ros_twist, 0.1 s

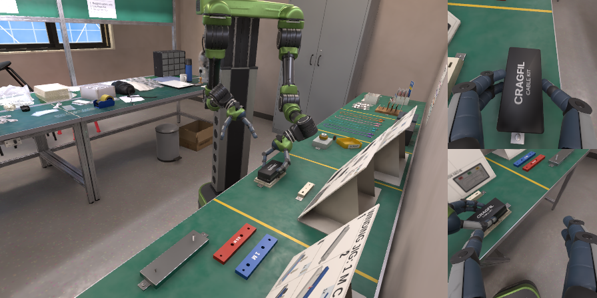R 468 -254 151, 74 -19 -65, -26 -97 0, 126, tips 0 -75 146, 12 74 147, -12 74 147. L 614 -158 50, 39 -60 -70, -86 -50 -4, 54, tips 0 37 145, 12 -35 146, -12 -34 145. Base. Camera 1439 -759 596, -82 37 -43, 39 92 5

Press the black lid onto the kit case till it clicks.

right_twist: {linear: {x: -0.003, y: 0.003, z: 0.002}, angular: {x: 0.00, y: 0.00, z: 0.00}}
right_gripper: {position: 0.126}
right_thumb: {thumb_x: 0.000, thumb_y: 0.000, thumb_z: 0.000}
right_index: {index_x: 0.000, index_y: 0.000, index_z: 0.000}
right_middle: {middle_x: 0.000, middle_y: 0.000, middle_z: 0.000}
left_twist: {linear: {x: 0.000, y: 0.000, z: -0.017}, angular: {x: 0.00, y: 0.00, z: 0.00}}
left_gripper: {position: 0.039}
left_thumb: {thumb_x: 0.000, thumb_y: 0.000, thumb_z: 0.000}
left_index: {index_x: 0.000, index_y: 0.000, index_z: 0.000}
left_middle: {middle_x: 0.000, middle_y: 0.000, middle_z: 0.000}
cmd_vel: {linear: {x: 0.000, y: 0.000}, angular: {z: 0.00}}
